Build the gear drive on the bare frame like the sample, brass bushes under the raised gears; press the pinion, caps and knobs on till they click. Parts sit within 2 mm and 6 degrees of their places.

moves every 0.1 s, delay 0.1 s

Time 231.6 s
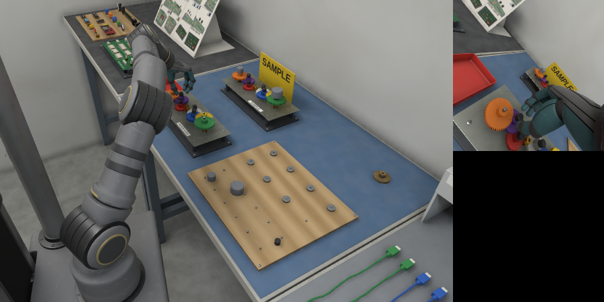C539 R466650495500600500582500558018t512524605i520555605m505555606e461604400

R523485456500512500500e501477463
R528487445500515500500e497474455
R531490438500517500500
R533493436500517500500
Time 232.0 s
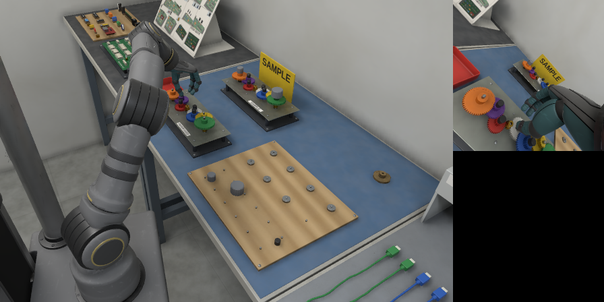C539 R472645483500600500588500548019t512524605i520555605m505555606e461597390

R533497435499517500500
R533502435499517500500
R532507435499518500500
R532511435499518500500
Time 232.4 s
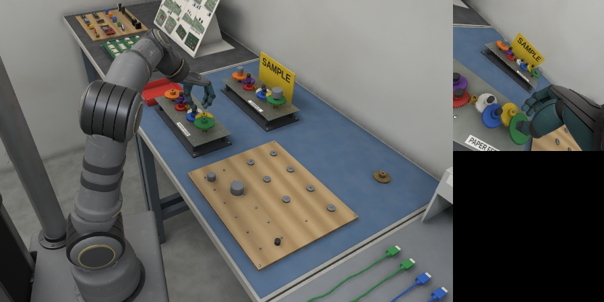C539 R483643463500600500595500531019t512524605i520555605m505555606e450589374

R533512436499518500500
R533511436500517500500
R533510436500517500500
R532511435500517500500
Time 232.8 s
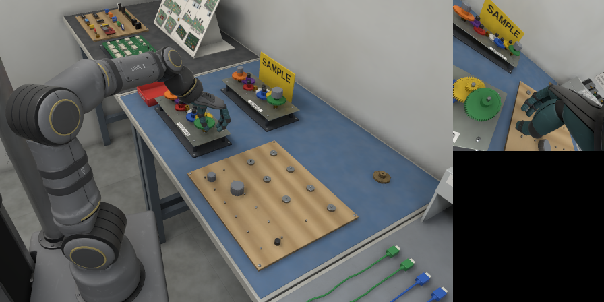C539 R493647442500600500599500512019t512524605i520555605m505555606e427587369

R533511435500517500500
R533512435500517500500
R533512436500517500500
R532512436499517500500
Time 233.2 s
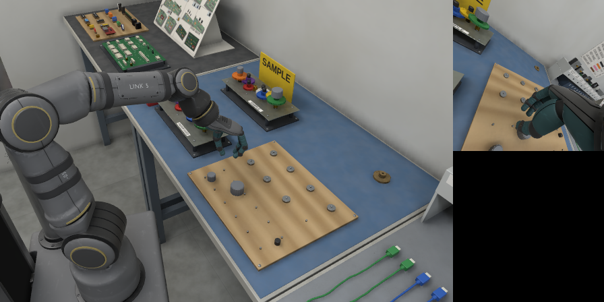C539 R503651421500600501600500493019t512524605i520555605m505555606e419589368

R532512437499518500500
R532512436499518500500
R532512436500517500500
R532512436500517500500
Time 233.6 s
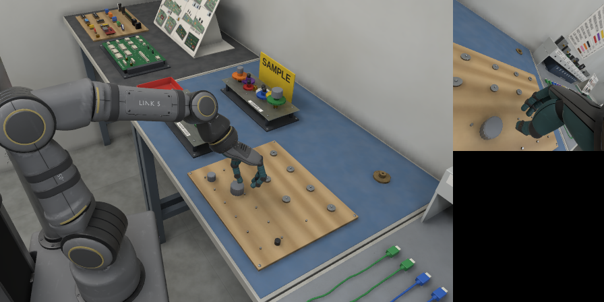C539 R513655400500600500596500474019t512524605i520555605m505555606e420589369

R531512439500516500500
R529511443499515500500
R524509454499512500500
R518506467499509500500
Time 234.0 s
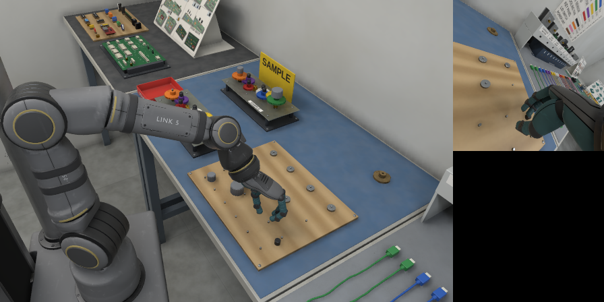C539 R523659380500600500590500456019t512524605i520555605m505555606e426588369

R510503481
R505501491
R502500497500501499500
R501500499
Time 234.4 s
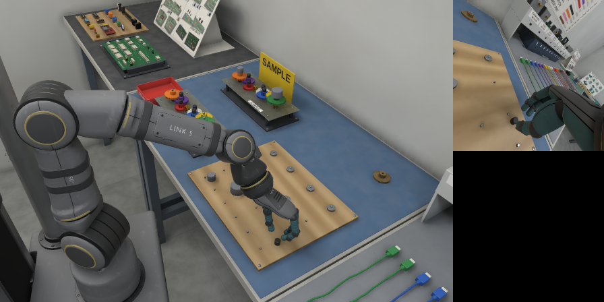C539 R527660372500600500586500449019t512524605i520555605m505555606e431587369

hold
hold
R500504500
R500508500
R500515500
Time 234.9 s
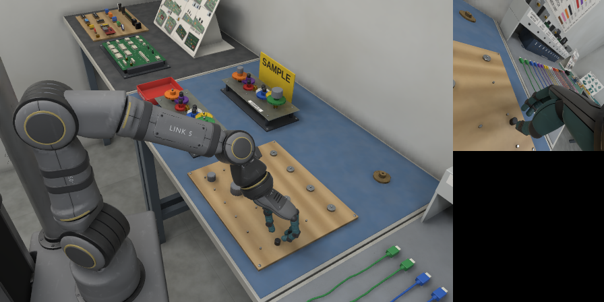C539 R527661372501600500586499449019t512524605i520555605m505555606e431587369

R500518500t500503500i500497500m501497500
R501517500t500506500i500495500m501494500
R501513500i500495500
Rt500505500i500494500m500494500
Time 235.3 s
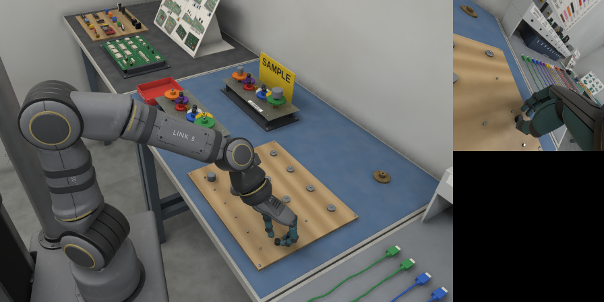C539 R527666372500600500586499449014t512526605i520552606m506553606e433587368

Rt500505500i500494500m500494500
Rt500501499i500499499m500499499
Rt501506498i499498499m499498498
Rt501509497m499497498
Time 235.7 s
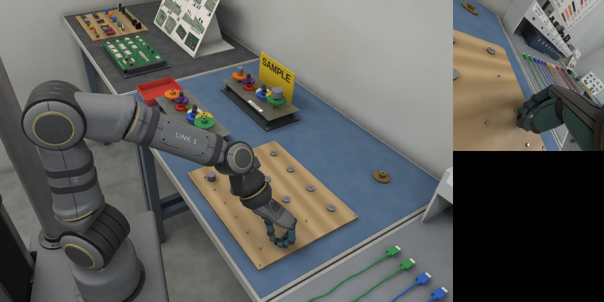C539 R527667372500600500586499449007t512529605i520548606m506548606e434587368

Ri499497499
Ri499496499
Ri499495498
hold
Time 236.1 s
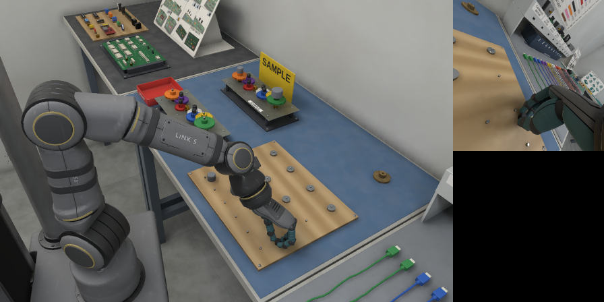C539 R527667372500600500586500449006t513530604i520549606m505548605e434587368

hold
hold
hold
R500501500
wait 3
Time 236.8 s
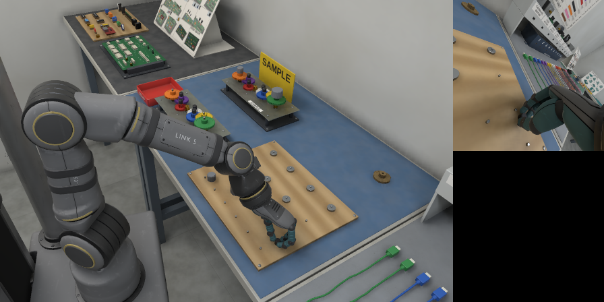C539 R527667372501600500586499449006t512530604i520548605m505548605e434587368

R501492500
R500483501
R499479504500499500500
R495481510500497501500
R490484524500493501500
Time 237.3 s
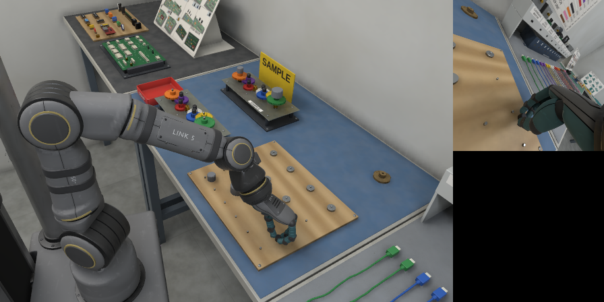C539 R527664372501600500586499449006t512530604i520548605m505548605e432587369

R483483539500489500500
R477482552500485500500
R473482560500483500500
R471482564500482501500
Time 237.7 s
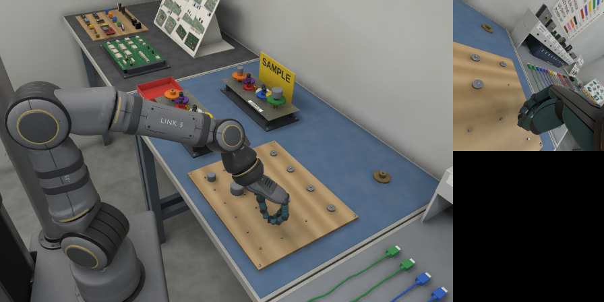C539 R523658382500600500591499458006t512530604i520548605m505548605e426588369

R471482566500482501500
R471482566501482501500
R471482566501481500500e495501499
R471482566501481500500
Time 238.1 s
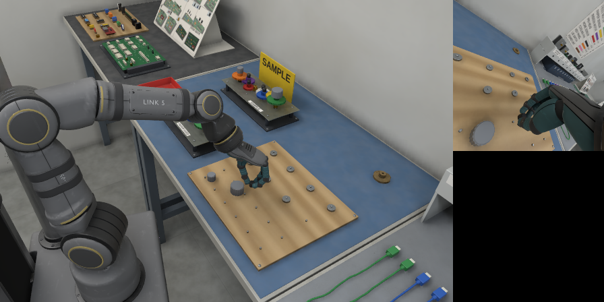C539 R513652404500600499597500477006t512530604i520548605m505548605e421589368

R470483566500481500500
R471483566500481501500
R471483565501481501500
R471485565501481501500
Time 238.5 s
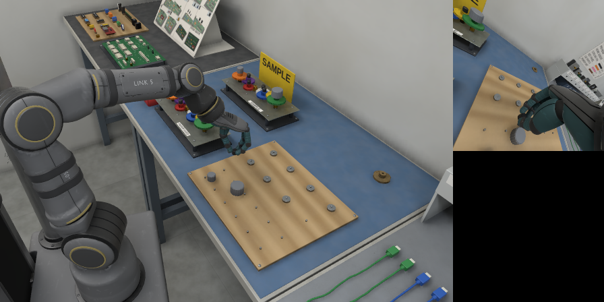C539 R504647425500600499600500498006t512530604i520548605m505548605e422588368

R471489566501481500500
R471496566500482500500
R471501566501482500500t500507498i499496499
R473506562501483500500
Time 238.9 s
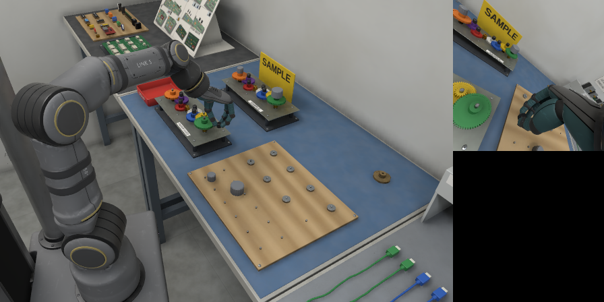C539 R494643447500600499598500519006t512530604i520548605m505548605e434587370

R476508556502484500500
R482511542501488500500
R488510527501492500500
R494507513
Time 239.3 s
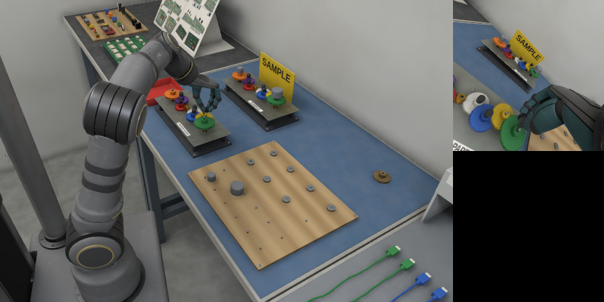C539 R486645466500600499593500536006t512530604i520548605m505548606e456591376

hold
hold
hold
hold
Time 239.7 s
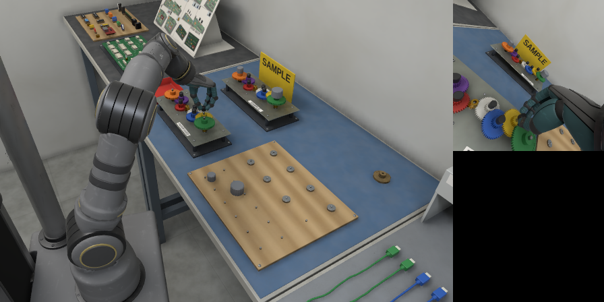C539 R484647469500600500592500540006t512530604i520548605m505548606e458592378

hold
hold
R501498499
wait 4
R500501499
R500503499
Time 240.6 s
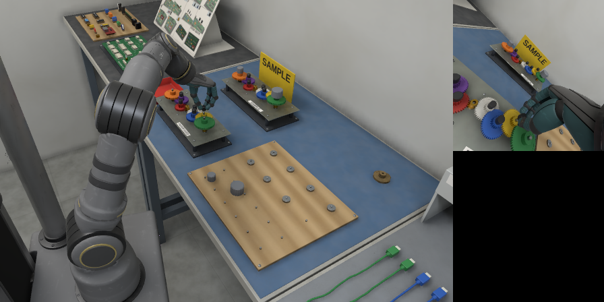C539 R484647469500600500592500540006t512530604i520548605m505548606e458592378

R500505499
R501506499
R501505499
R501505499
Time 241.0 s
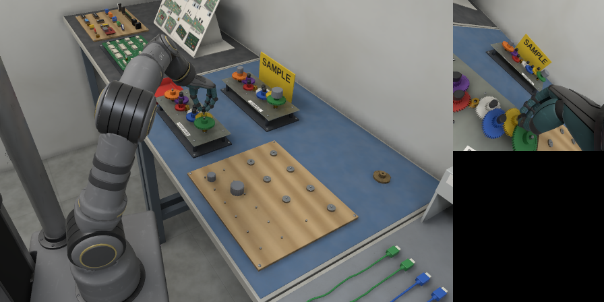C539 R484648469500600500592500540006t512530604i520548605m505548606e458592378

R501504499
hold
hold
hold
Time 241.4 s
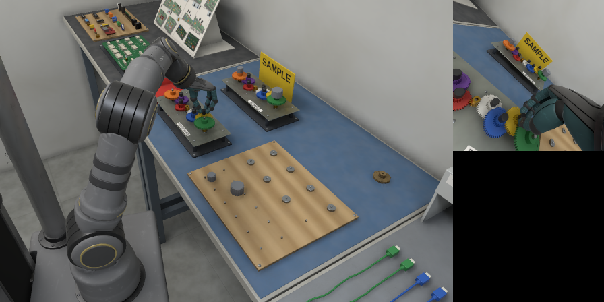C539 R484650469500600500592500540006t512530604i520548605m505548606e458592378

Rt500505499i500497499m500498499
R501499499t500501500i500499500m500499500
Rt500499500i500501500m500501500
Rt500499500i500502500m500502500
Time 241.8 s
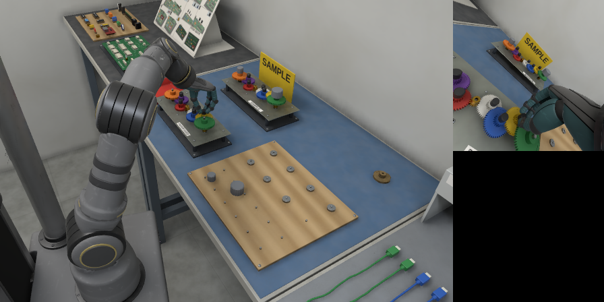C539 R484650469500600500592500540007t512529605i520548606m505548606e458592378

Rt500498500i500503500m500503500
Rt500498500i500503500m500503500
R500498499t500495500i500505500m500505500
R500496499t501496500
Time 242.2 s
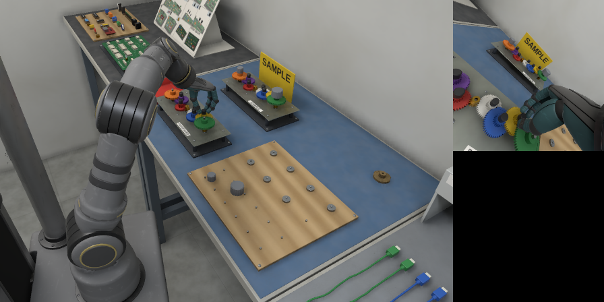C539 R484650469500600500592500539012t512527605i520551606m505551606e458592378

R501492497500499500500
R502488493500497500500
R503483482500493501500t500495500i500505500m500505500
R503481471500488501500i500504500
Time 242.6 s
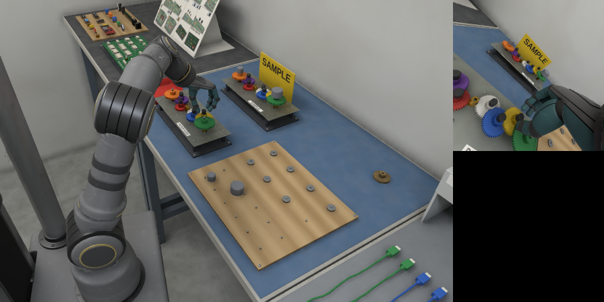C539 R484648468500600500591500540019t512524605i520555606m505555606e457591377

R504489465499485501500e418486479
R505498465499485500500e410494490
R507503467500486499500
R508505464501484500500
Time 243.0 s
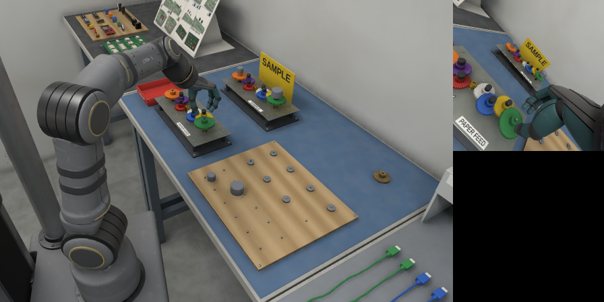C539 R485644459500600499585501553028t512519605i520559606m505560606e436587370

R508512455501480500500
R508521447500477501500
R509528442500475500500
R509530442500475500500
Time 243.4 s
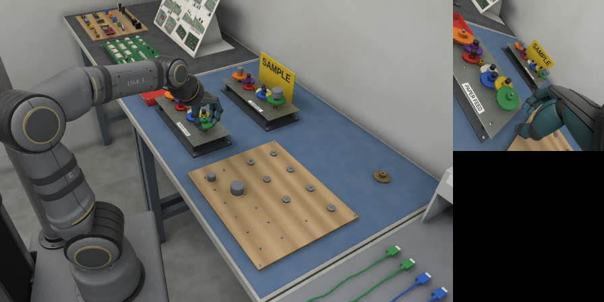C539 R487647446500600500572500569028t512519605i520559606m505560606e422588365

R509530443500475500500
R508526450500478500500
R507520460500483500500
R505514473500488500500
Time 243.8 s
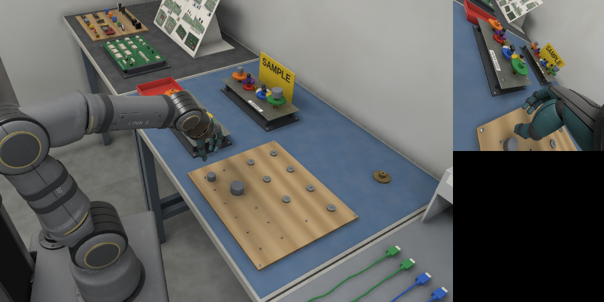C539 R490657427500600500551499586028t512519605i520559606m505560606e421589355

hold
R502503494
hold
R501500499
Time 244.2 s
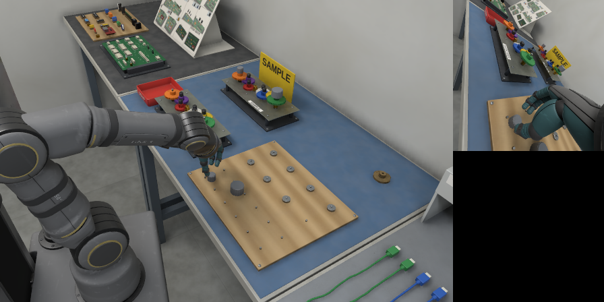C539 R491660421500600501542499591028t512519605i520559606m505560606e422589352

hold
R501501499
R501506500
R501513500t501505500i500497500m500497500
R501517500t501507500i500494500m500494500
R501518499t501507500i500494500
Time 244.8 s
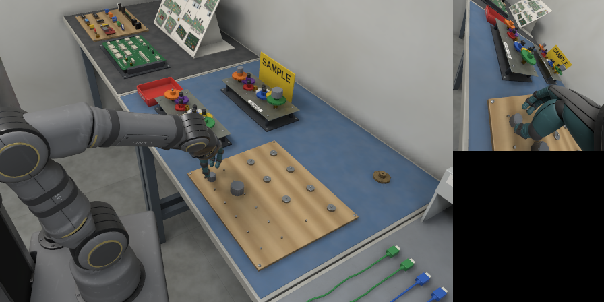C539 R491662421500600501542499591027t512520605i520559606m505559606e422589353

R501512499t500506500i500494500m500494500
Rt500501499i500497499m500498499
R500503499499500500500t500505498i499497499m500498499
Rt501509497i499496498m500497498
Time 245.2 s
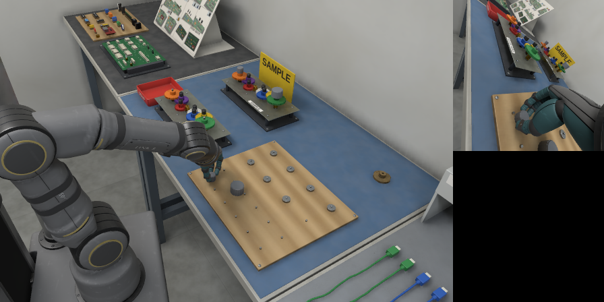C539 R491666421500600501542499591017t513525605i521553606m505554606e424588353

hold
hold
Rt501508498
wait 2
R501491500
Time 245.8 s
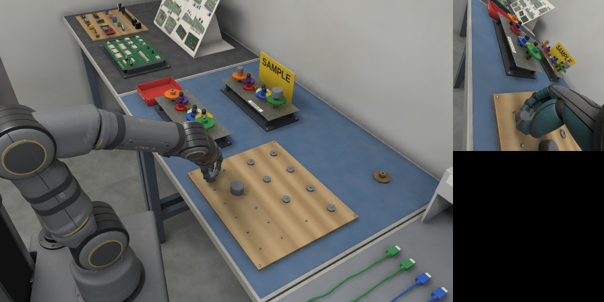C539 R491667420501600500542500591016t513525604i520553605m505554605e424588353

R501482500
R500477502
R498479506
R494479516
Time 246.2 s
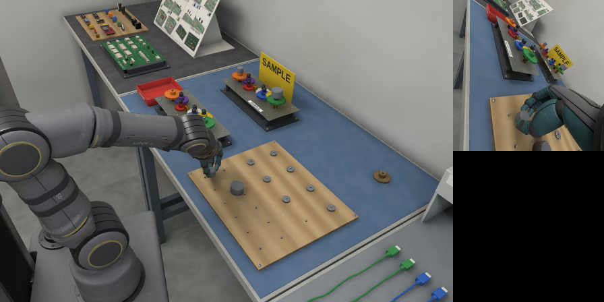C539 R491662421500600500542500591016t513525604i520553605m505554605e423589353

R490477528
R484475542
R479476552
R476477559
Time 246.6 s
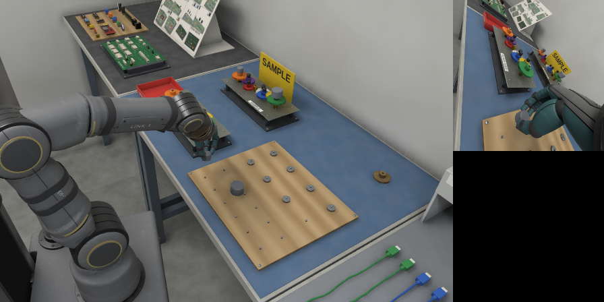C539 R487654430501600499542500591016t513525604i520553605m505554605e422589354

R475477562
R475478563
R475480563
R475484563
